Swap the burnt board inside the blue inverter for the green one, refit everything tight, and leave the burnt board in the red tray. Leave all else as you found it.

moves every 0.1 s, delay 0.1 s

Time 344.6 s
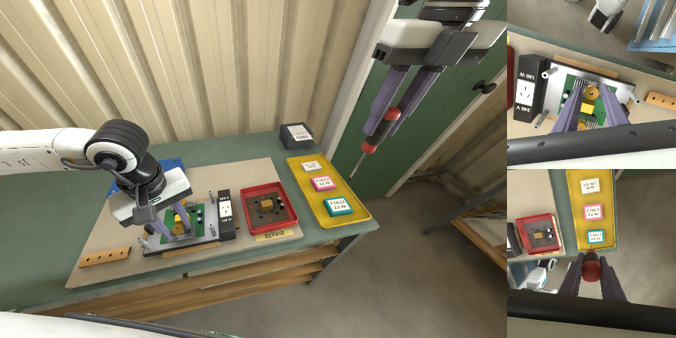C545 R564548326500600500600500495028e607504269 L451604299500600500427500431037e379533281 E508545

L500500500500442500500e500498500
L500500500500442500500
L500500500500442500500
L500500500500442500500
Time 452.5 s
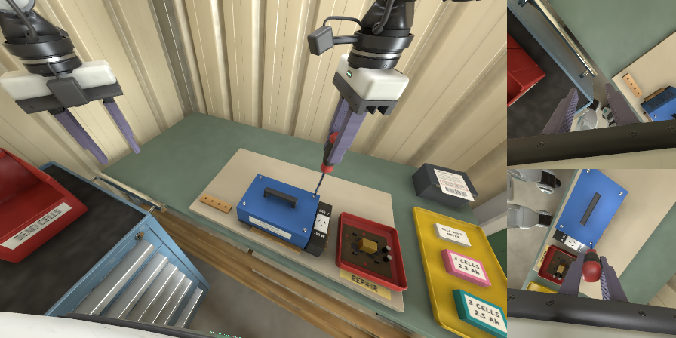C545 R542560321500600500495500600028e592486266 L424562323500600500582500557054e375519273 E508545

R500500499500444500500
R500500499500444500500
R500500499500443500500
R501500500500443500500e506511504
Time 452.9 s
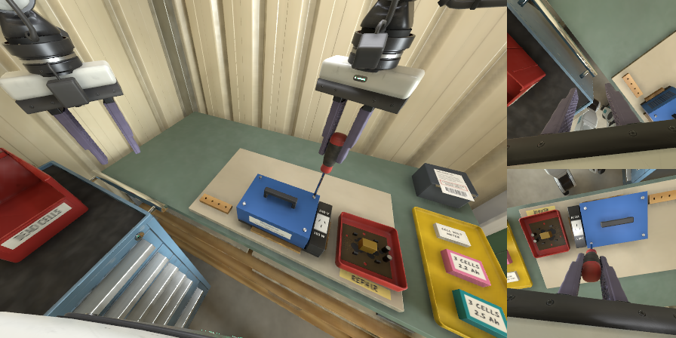C545 R542560321500600500414500551028e597493269 L424562323500600500582500557054e375519273 E508545

R501500500500443500500
R500499500500442500500
R501500500500442500500
R501500500500443500500e504510504
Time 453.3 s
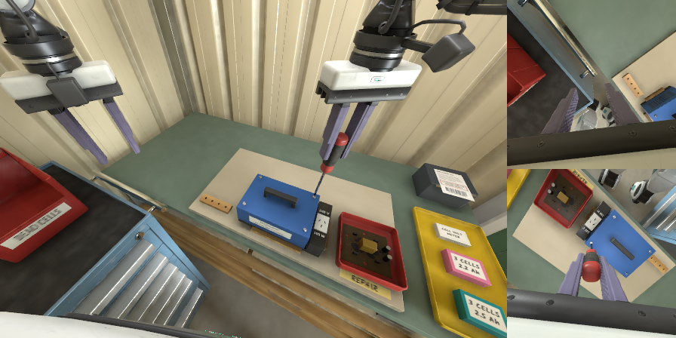C545 R543560321500600500403500476028e599497271 L424562323500600500582500557054e375519273 E508545

R500500500500443500500
R500500501500443500500
R501500501499443500500e501509505
R501500500499443500500
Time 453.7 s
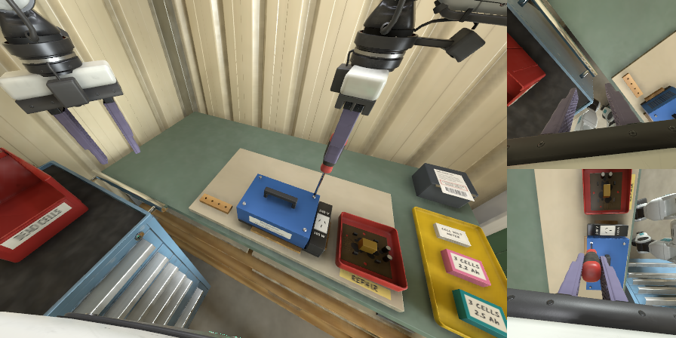C545 R543560321500600500466500406028e600503274 L424562323500600500582500557054e375519273 E508545

R500500500500443500500
R500500501500443500500
R500500501500443500500e499507504
R499500500500443500500
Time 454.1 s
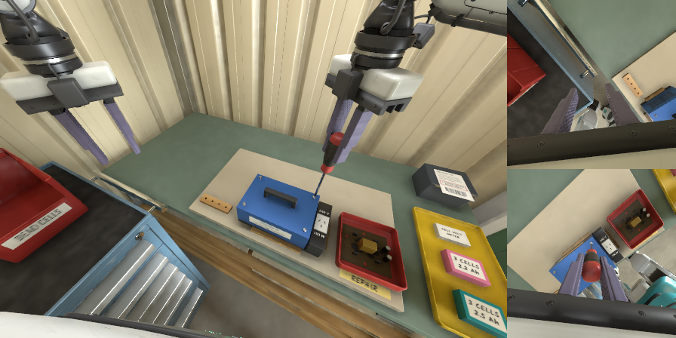C545 R543560322500600500541500409028e601507275 L424562323500600500582500557054e375519273 E508545

R499500500500446500500
R500505500500467499500
R500509500500489500500
R500507500500498500500
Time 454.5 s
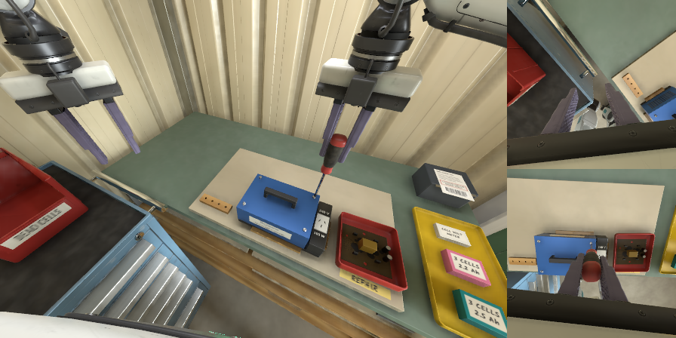C545 R543561322500600500586500449028e601510277 L424562323500600500582500557054e375519273 E508545

hold
hold
R501505500499523500500
R501505500499546500500e500493497
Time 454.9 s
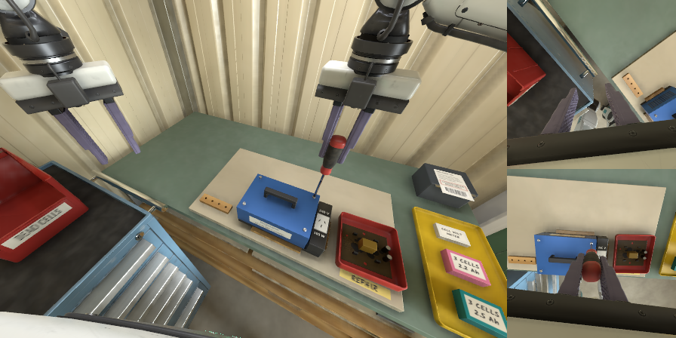C545 R543561322500600500584500446028e601510277 L424562323500600500582500557054e375519273 E508545

R501504499500554500500
R500504499500555500500
R500504500499555500500
R500504500499555500500e500492496
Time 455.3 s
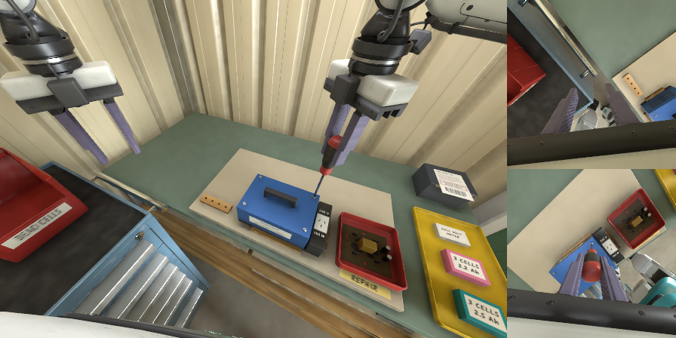C545 R543562322500600500520500402028e601507276 L424562323500600500582500557054e375519273 E508545

R500504499500555500500e500490495
R500504499500554500500e500491495
R500504499500554500500e499492496
R499504500500555500500e499491495
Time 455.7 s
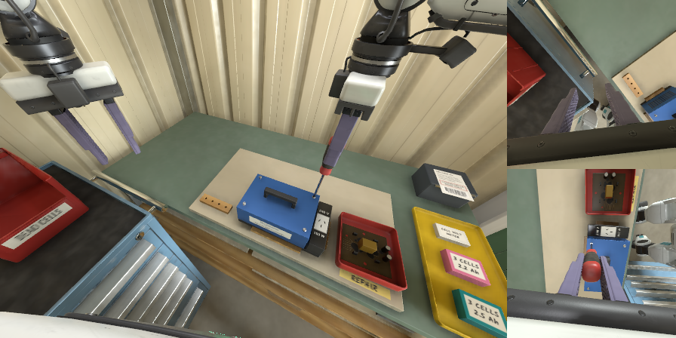C545 R543562321500600500442500419028e601503274 L424562323500600500582500557054e375519273 E508545

R499504500500555500500e498491496
R499504500500555500500e498491496
R499504500500555500500e497490495
R499504500500554500500e497490495
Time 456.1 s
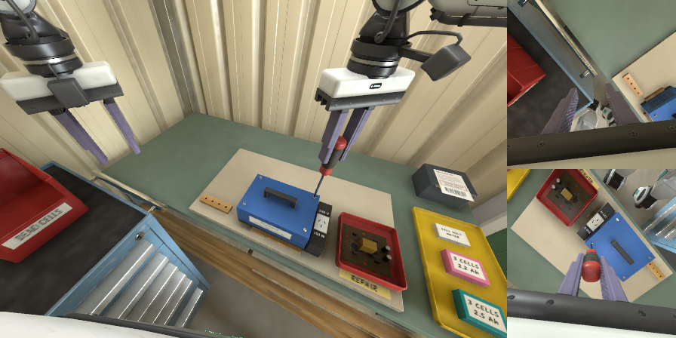C545 R543562321500600500401500488028e599499272 L424562323500600500582500557054e375519273 E508545

R500504501500555501500e497490495
R500504501500555501500e496489495
R499504501500556500500
R499504501500556500500
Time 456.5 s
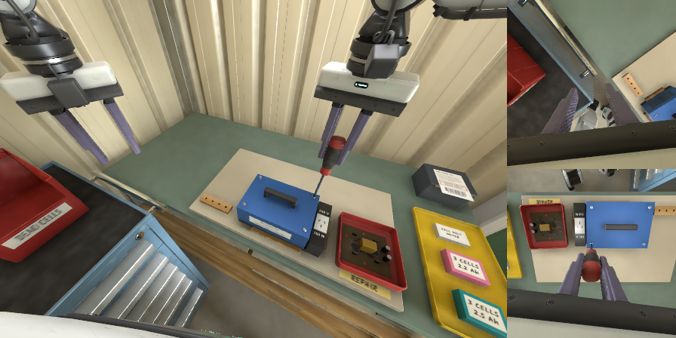C545 R542562321500600500423500564028e597494270 L424562323500600500582500557054e375519273 E508545

R500504501500556500500
R500504501500553500500
R500504501500535500500
hold
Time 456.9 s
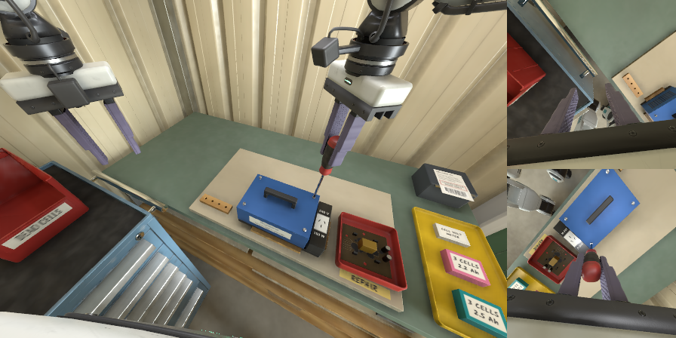C545 R542562321501600500486500599028e595489268 L424562323500600500582500557054e375519273 E508545

hold
hold
R501503500500497501500
R501501500500490501500
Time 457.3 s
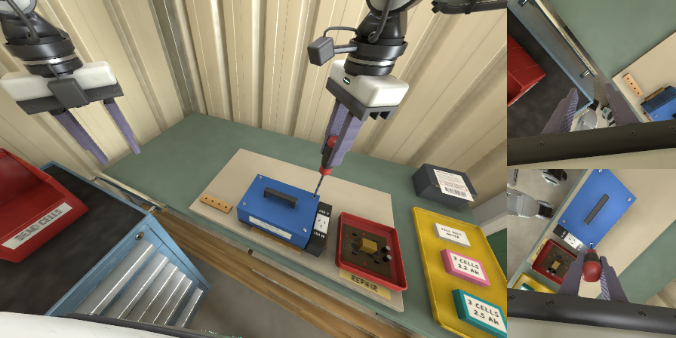C545 R542562321501600500489500599028e594489268 L424562323500600500582500557054e375519273 E508545

R501498500500492500500
R500494501500496500500
R497489501500491500500
R494486502500481500500
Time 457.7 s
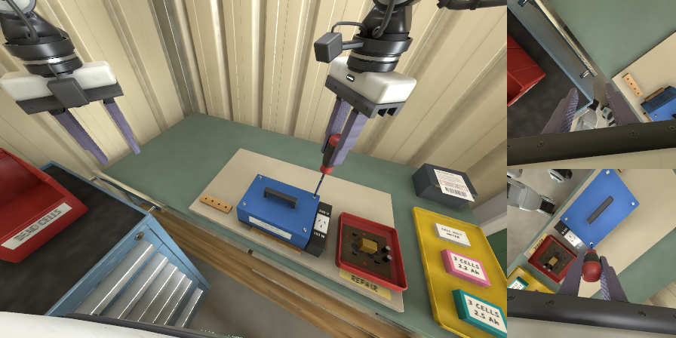C545 R542559321500600500475500597028e594489268 L424562323500600500582500557054e375519273 E508545

R492491504500468500500e493502506
R489496506500457500500e493506509
R487499506500451500500e493509512
R486500507500450500500
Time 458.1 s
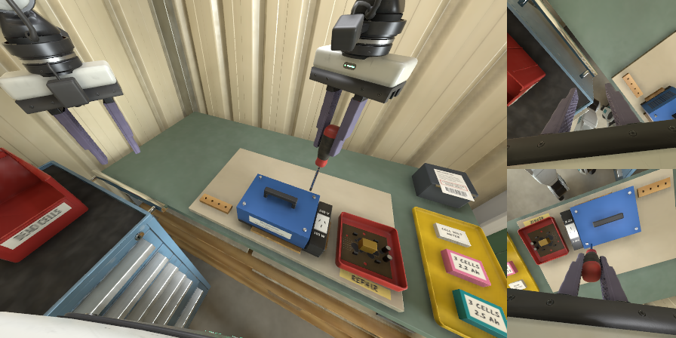C545 R538556323500600500431500572028e592490270 L424562323500600500582500557054e375519273 E508545

R487499507500450500500
R487499506500449500500
R487500506500449501500
R487500507500449500500
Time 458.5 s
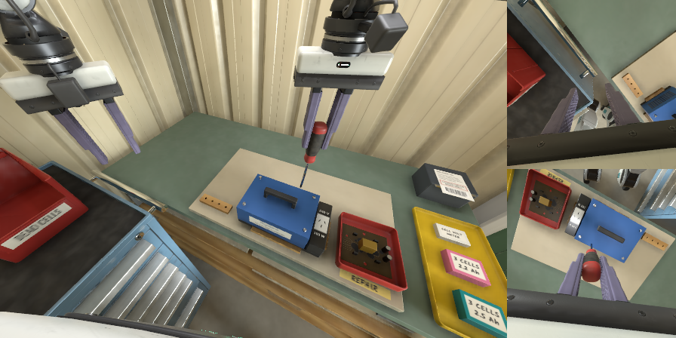C545 R532556326500600500400500502028e589495276 L424562323500600500582500557054e375519273 E508545

R487499507500449500500
R487499507500449500500e488507509
R487500507500449501500e489506508
R487500507500449501500
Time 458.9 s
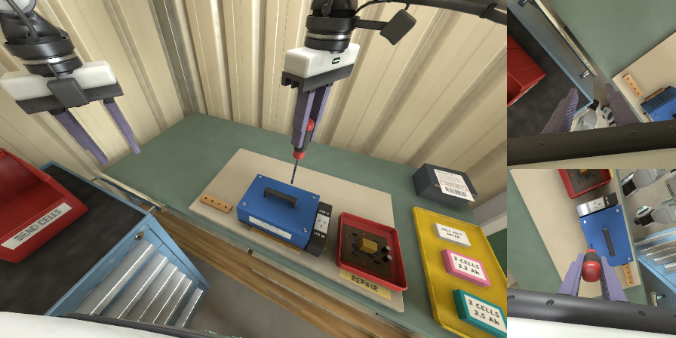C545 R526556329500600500428500431028e584500281 L424562323500600500582500557054e375519273 E508545

R487499507501449500500
R486499507500449500500
R486499507500450500500
R487500507500451500500
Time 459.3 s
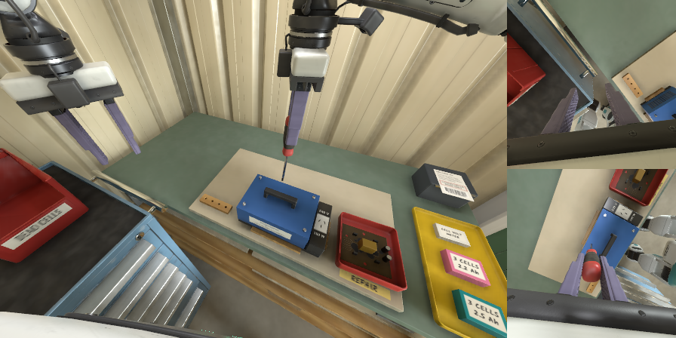C545 R520556332500600500497500400028e578503285 L424562323500600500582500557054e375519273 E508545

R487499507500452500500
R487499507500453500500
R487499507500451500500
R486499507500449500500
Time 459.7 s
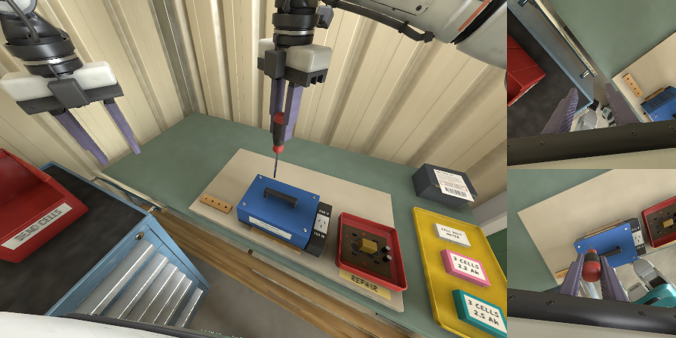C545 R514556335500600499565500424028e570506288 L424562323500600500582500557054e375519273 E508545

R485498507500446500500
R485498508501445500500
R485498508501446500500
R486498506500452500500
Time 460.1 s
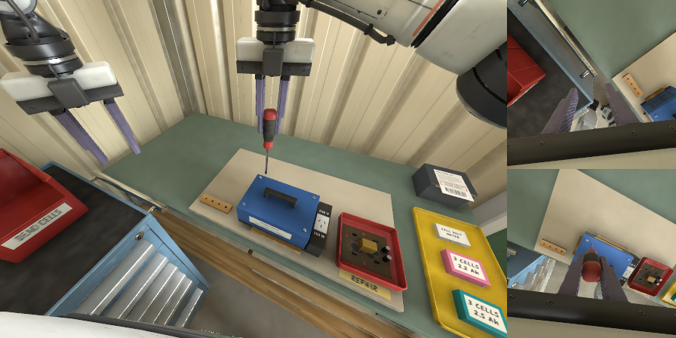C545 R508555339500600500600500496028e561508289 L424562323500600500582500557054e375519273 E508545

R492499503500471500500
R497499501500490500500
hold
hold
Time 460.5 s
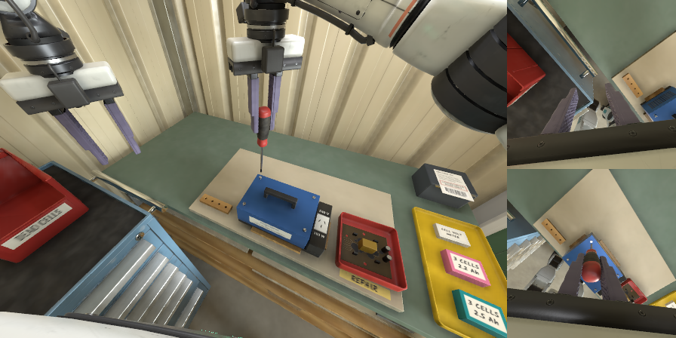C545 R505554340501600499595500532028e555509290 L424562323500600500582500557054e374519273 E508545

R500505500501500500500
R500510500
R500512500
R500512500
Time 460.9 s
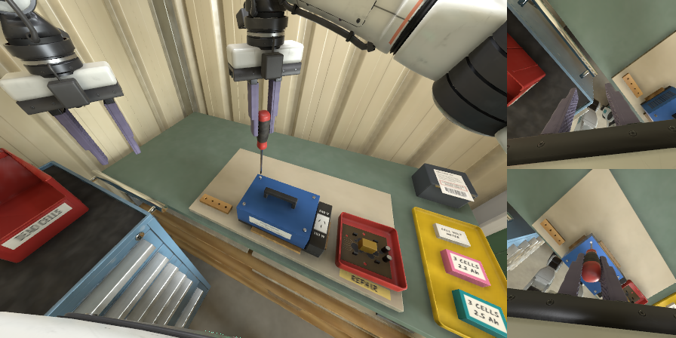C545 R505557340501600500595499532028e557510290 L424562323500600500582500557054e374519273 E508545

R500511500
R501509500500504501500
R501505500500524500500
R501504501499546500500e500496498
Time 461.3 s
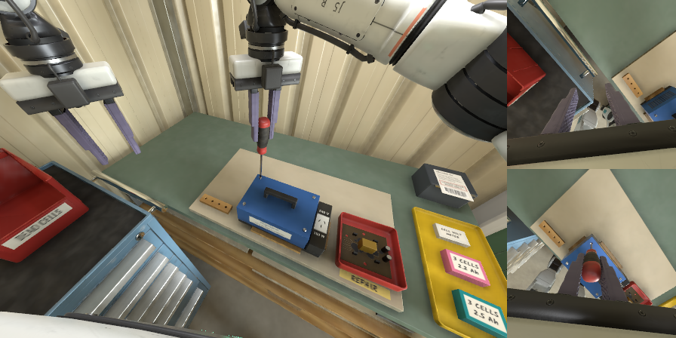C545 R505561340500600501597500525028e559512291 L424562323500600500582500557054e375519273 E508545

R500504501499556500500
R500504500500558500500
R500504499500558499500
R501504500500559500500
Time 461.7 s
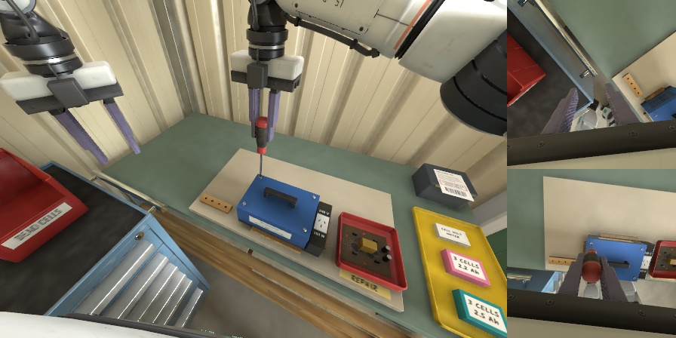C545 R505561340500600500577500436028e559509290 L424562323500600500582500557054e375519273 E508545

R501504500499559500500
R500504500499558500500
R500504499500558499500
R499504499500558499500
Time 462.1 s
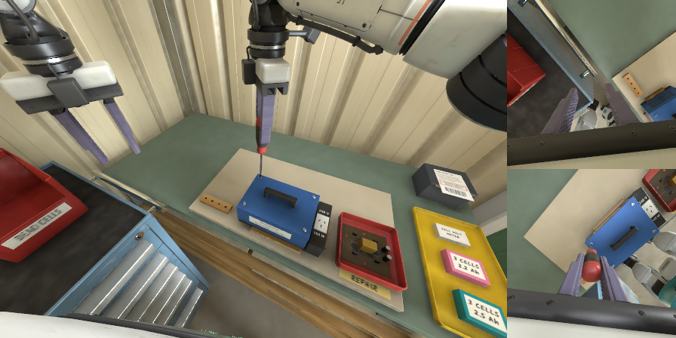C545 R505561340500600500499500400028e559508290 L424562323500600500582500557054e375519273 E508545

R500504499500558500500
R500504499499558500500
R499504500499559500500
R499504499499559500500e499493497
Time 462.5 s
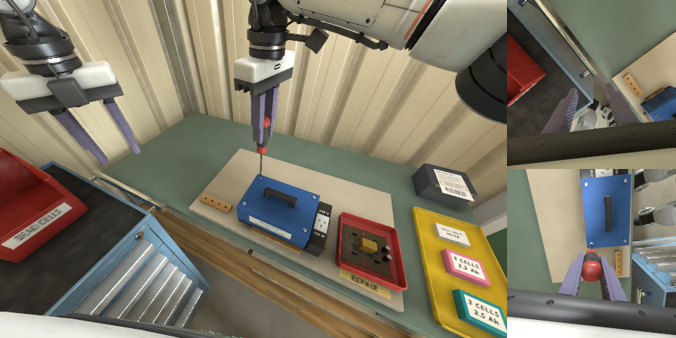C545 R505561340500600500429500429028e559507289 L424562323500600500582500557054e374519273 E508545

R499504499500558500500
R499504500500558500500
R498504500499558500500
R498504500499558500500
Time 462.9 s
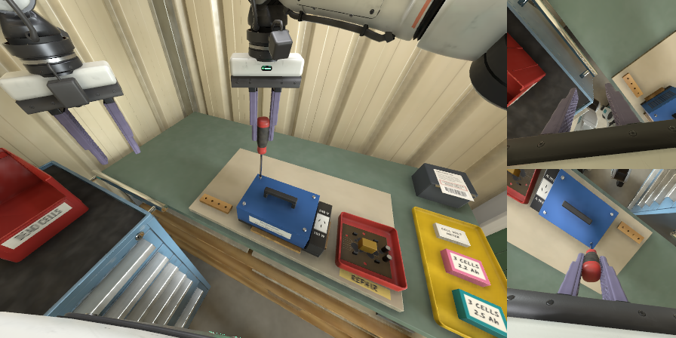C545 R505561340499600500401499510028e559503288 L424562323500600500582500557054e375519273 E508545

R498504500500558499500
R499504500500558500500
R499504501500558500500
R499504501499559500500
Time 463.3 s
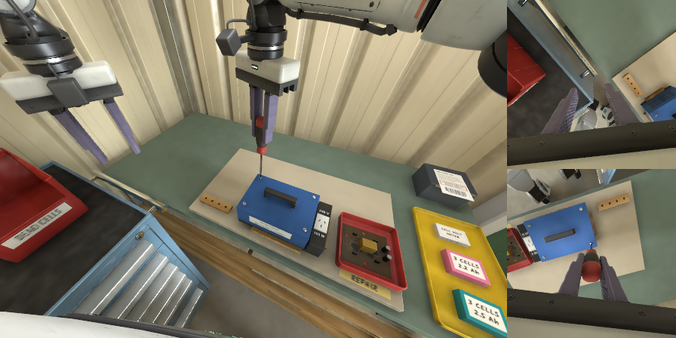C545 R505561340500600501445499583028e558501287 L424562323500600500582500557054e375519273 E508545

R499504501499559500500
R500504501500555500500
R500504500500541500500
R499504500500526500500
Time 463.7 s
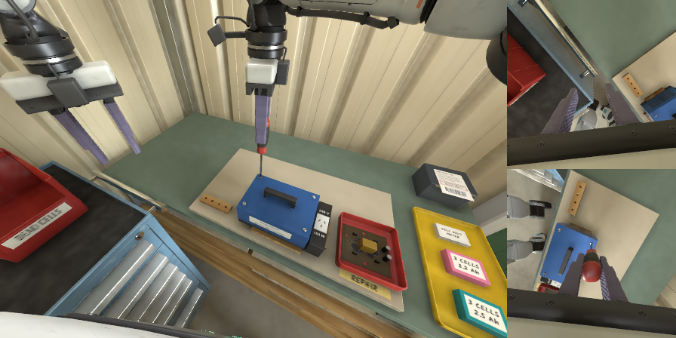C545 R505561340500600500525500597028e556499285 L424562323500600500582500557054e375519273 E508545

R499504500500520500500
R499504501500519500500
R500504501500518500500
R499504500499517500500e490488492
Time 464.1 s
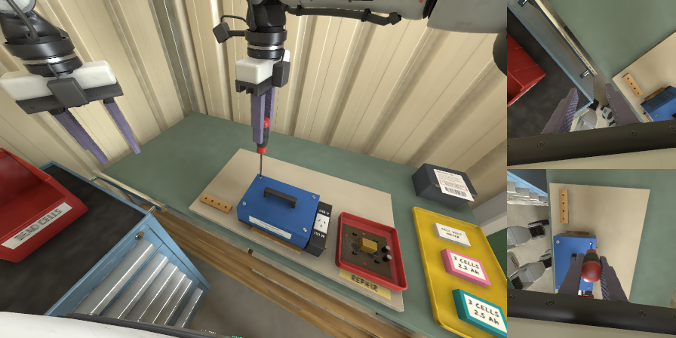C545 R505561340500600500556500583028e555497285 L424562323500600500582500557054e375519273 E508545

R500501500500511500500e486482489
R499496500500500500500
R499494500500480500500
R499495500500459500500
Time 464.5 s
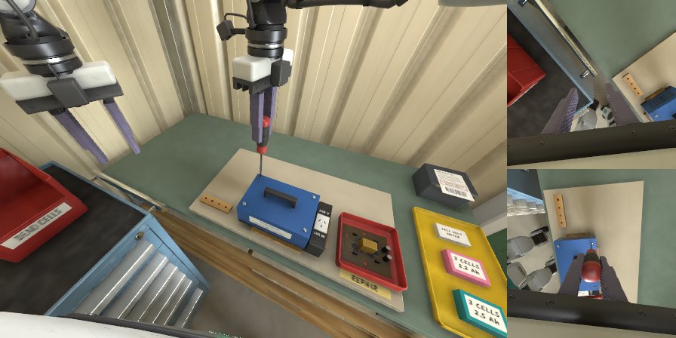C545 R504560340500600500559500581028e552493281 L424562323500600500582500557054e375519273 E508545

R500498499500447500500
R500499499500443500500
R501500500500443500500
R500500500500443500500
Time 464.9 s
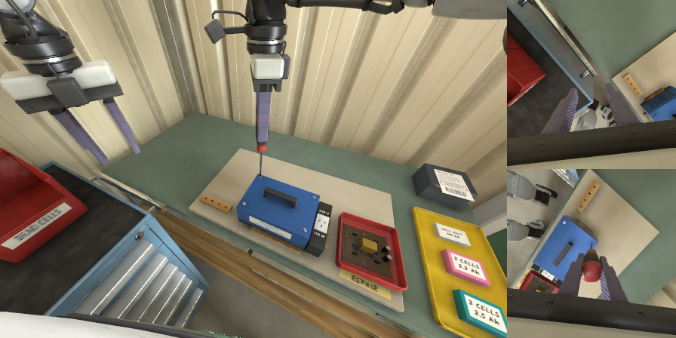C545 R504559340500600500482500598028e554495283 L424562323500600500582500557054e375519273 E508545

R500500499500443500500
R501500500501443500500e504502502
R501500500500443501500
R501500499500443500500e503502501
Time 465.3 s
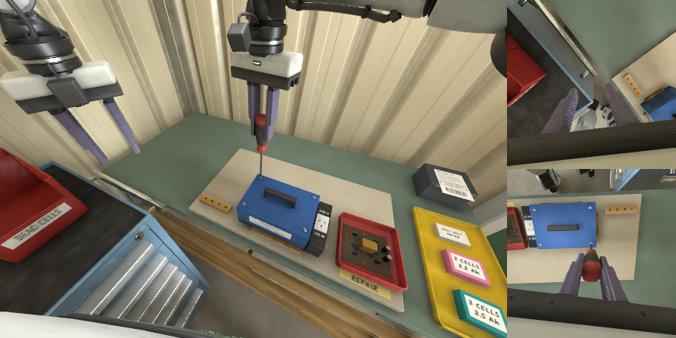C545 R505559340500600500413500549028e555498285 L424562323500600500582500557054e375519273 E508545

R501500499500443500500
R500499500500443500500
R501500501500443500500
R501500501500443500500
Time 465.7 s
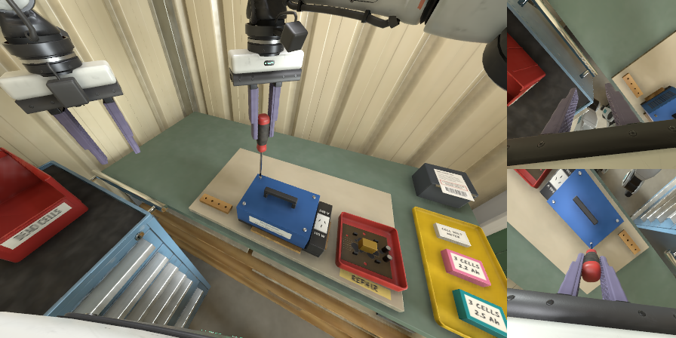C545 R505559339500600500406500465028e557500286 L424562323500600500582500557054e375519273 E508545

R501500500500443500500
R500500500500443500500
R500500500499443500500
R500500501499443500500
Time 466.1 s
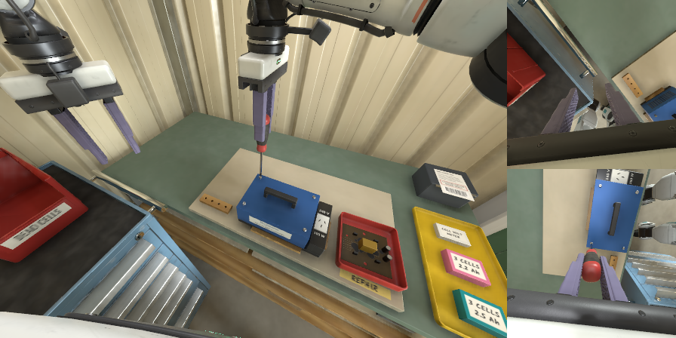C545 R505559339500600500467500405028e558503287 L424562323500600500582500557054e375519273 E508545

R500500501500442500500e501503501
R500500500500442500500
R500500500500443500500
R499500501500443500500
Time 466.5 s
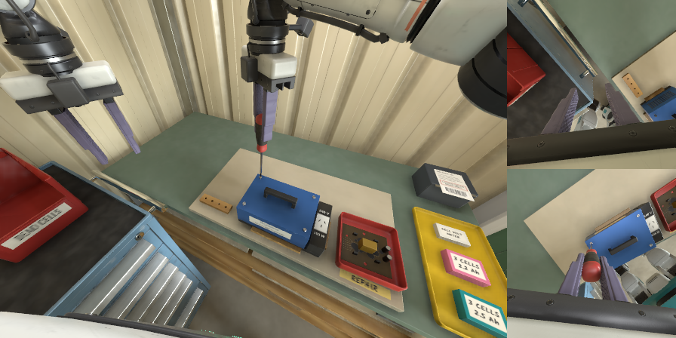C545 R505559340500600500552500415028e558505288 L424562323500600500582500557054e375519273 E508545

R500503501500458500500
R500508500500482500500
R500508500500511500500
R500504500500539500500
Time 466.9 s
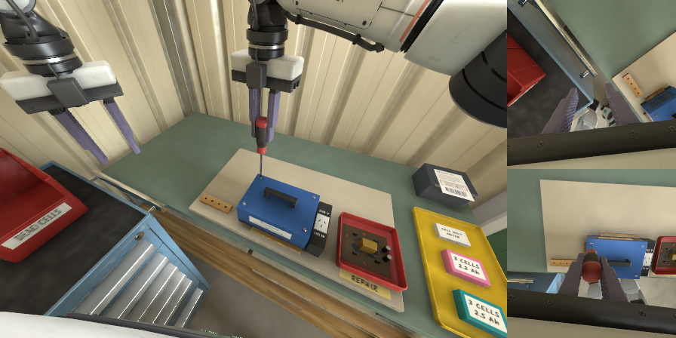C545 R505561340500600500585500447028e559508289 L424562323500600500582500557054e375519273 E508545

R500504500499554500500
R500504500499558500500e500494497
R500504499500559500500
R500504499500560499500
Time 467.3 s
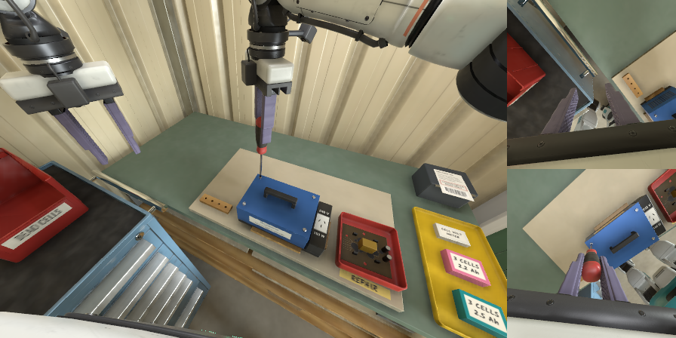C545 R505561340500600500511500401028e559505288 L424562323500600500582500557054e375519273 E508545

R500504499500560500500
R500504499500559500500
R499504500499559500500
R499504500499559500500
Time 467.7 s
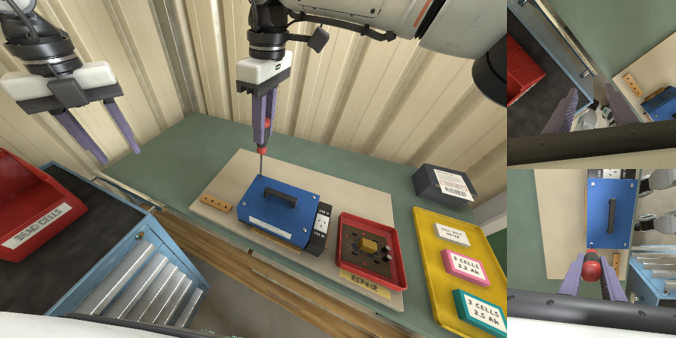C545 R505561340500600500437500422028e559503288 L424562323500600500582500557054e375519273 E508545

R498504499500559499500e497493496
R499504499500559500500e497491496
R499504500500559500500
R499504500499559500500
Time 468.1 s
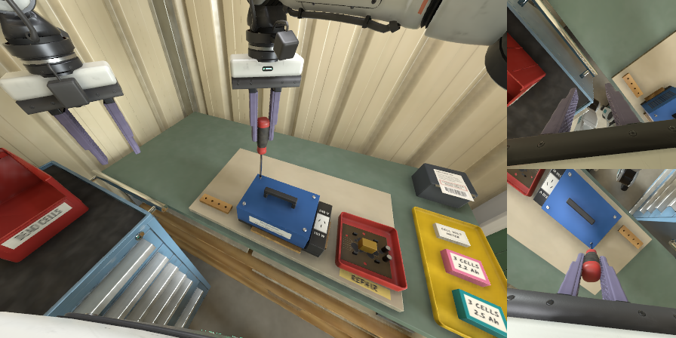C545 R505561339500600500400500500028e557500286 L424562323500600500582500557054e375519273 E508545

R499504501499559500500
R499504500500560500500
R499504500500560500500
R499504501500559500500
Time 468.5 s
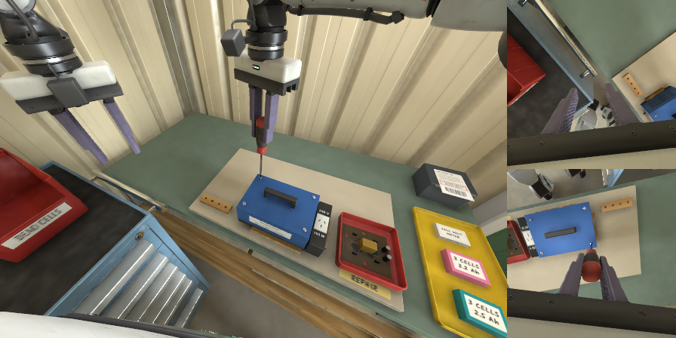C545 R505561340500600500437499578028e556497284 L424562323500600500582500557054e375519273 E508545

R499504501499559500500
R499504501499559500500
R499504501500559500500
R499504500500559500500
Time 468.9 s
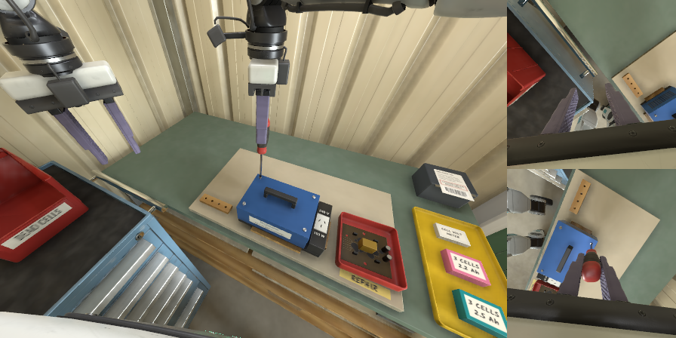C545 R505561340500600500521500598028e553495283 L424562323500600500582500557054e375519273 E508545

R500504501500544500500
R500504501500520500500
hold
hold
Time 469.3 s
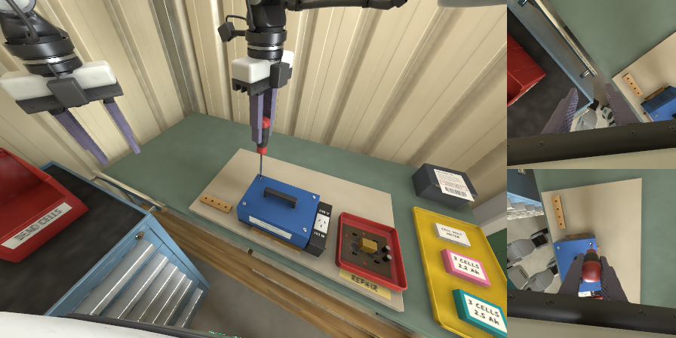C545 R505561340500600500566500575028e552493281 L424562323500600500582500557054e375519273 E508545

R500499500500497500500
R500494500500489500500
R500493500500471500500
R499497499500453500500
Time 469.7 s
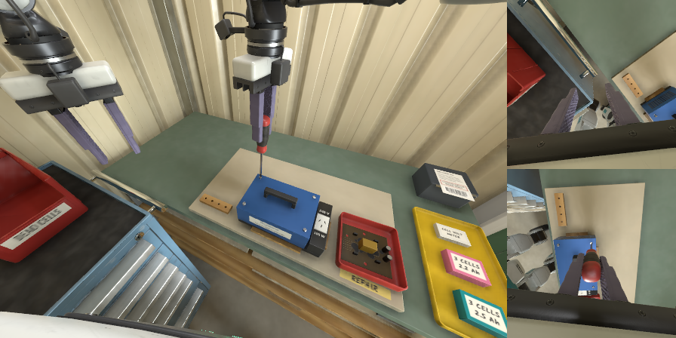C545 R505559340500600500554500584028e552493281 L424562323500600500582500557054e375519272 E508545

R500500499500445500500
R500500500500443500500
R500500500500443500500
R500500500500443500500
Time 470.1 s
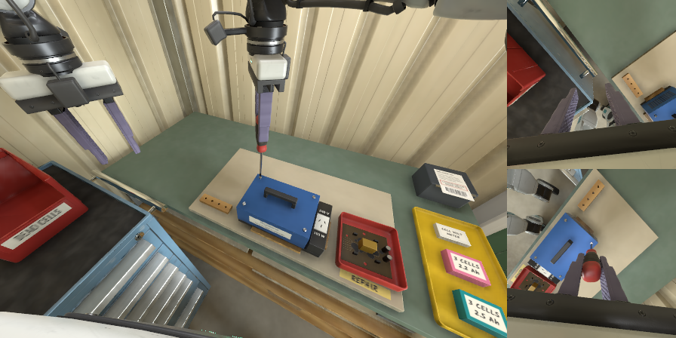C545 R504559340500600500474500597028e554495283 L424562323500600500582500557054e375519273 E508545

R501500499500443500500
R501499499500443500500
R500500499500443500500
R500500500500443500500e502504502
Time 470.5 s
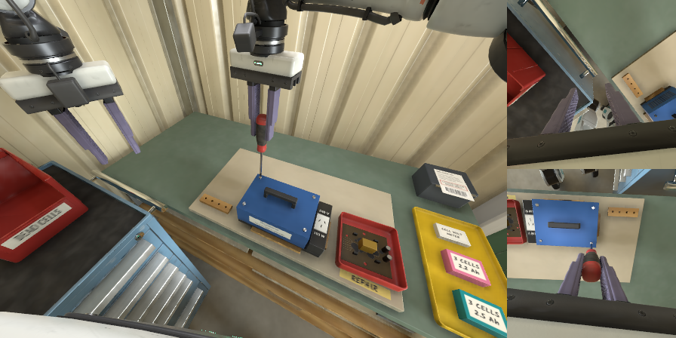C545 R505559339500600500405500532028e557499285 L424562323500600500582500557054e375519273 E508545

R501500500500442500500
R501500500500442500500
R501500500500443500500
R501500500500443500500
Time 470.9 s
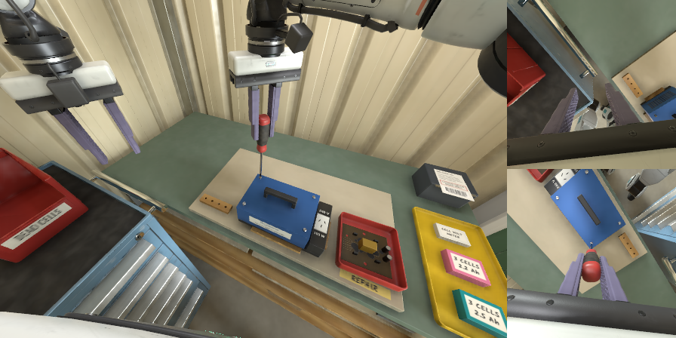C545 R505559339500600500415500447028e558502287 L424562323500600500582500557054e375519273 E508545

R500500501499443500500
R500500501499443500500
R500500500500443500500
R501500500500443500500
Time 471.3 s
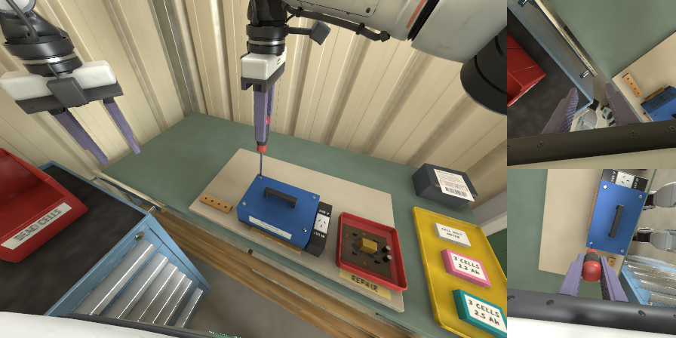C545 R505559340500600500476500403028e558504288 L424562323500600500582500557054e375519273 E508545

R500500501500443500500
R499500501500443500500
R499500500500442500500e499501501
R500501500500446500500
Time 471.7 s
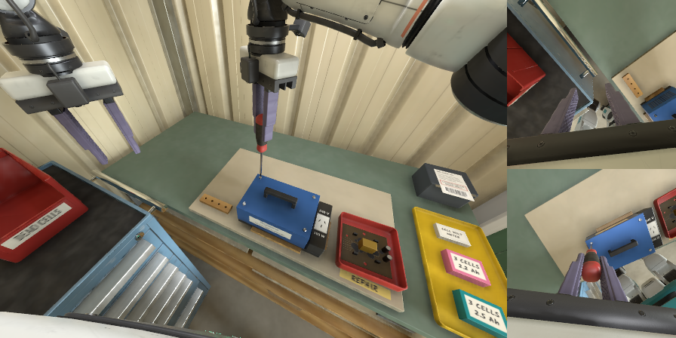C545 R505559340500600500559500419028e558507289 L424562323500600500582500557054e375519273 E508545

R500505500500467500500
R500509500499493500500
R500506500500523500500
R500505500500547499500
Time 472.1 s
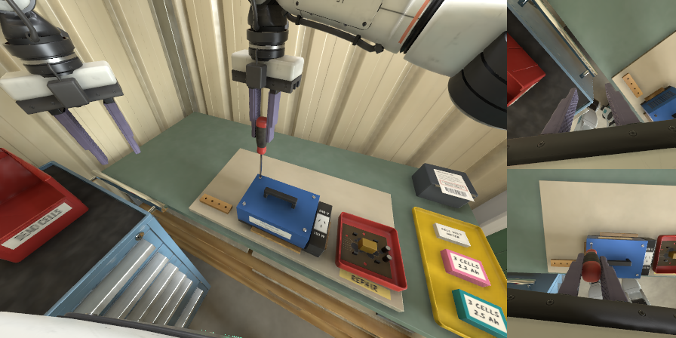C545 R505561340500600500582500443028e559508289 L424562323500600500582500557054e375519273 E508545

R501504500499557500500
R501504500499559500500
R500504499500559500500
R500504499500559499500
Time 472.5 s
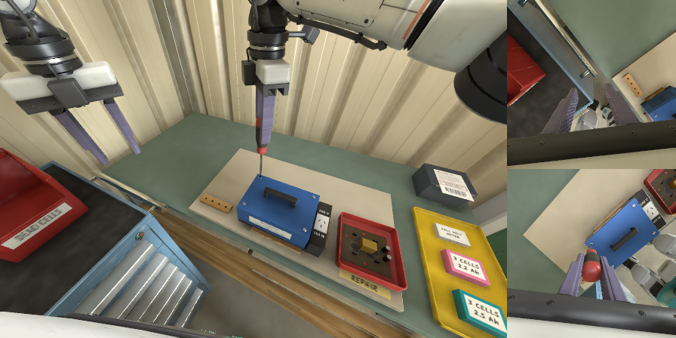C545 R505561340500600500512500401028e559507289 L424562323500600500582500557054e374519273 E508545

R500504499500559500500e499493498
R500504500499559500500e499493496
R499504500499559500500
R499504499500559499500
